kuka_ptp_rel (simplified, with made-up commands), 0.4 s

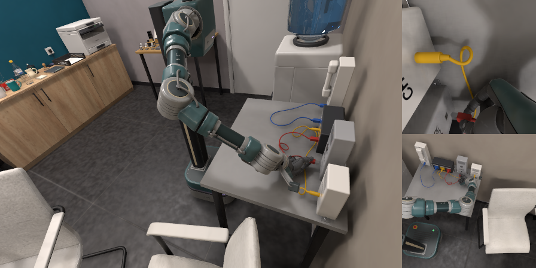R joints 42 67 -74 67 146 -41 96, 568 -369 40, 72 69 -9, -16 4 -99, 1, tips 15 35 124, 16 57 125, 7 45 62, -10 43 56, -22 42 51. Torso joints 750. Base. Camera 473 -906 624, -38 67 -64, 92 36 -17

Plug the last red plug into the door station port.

PTP_REL {A1 0.07, A2 0.15, A3 -0.07, A4 0.35, A5 -0.09, A6 0.17, A7 0.21}
GRIP(0.0)
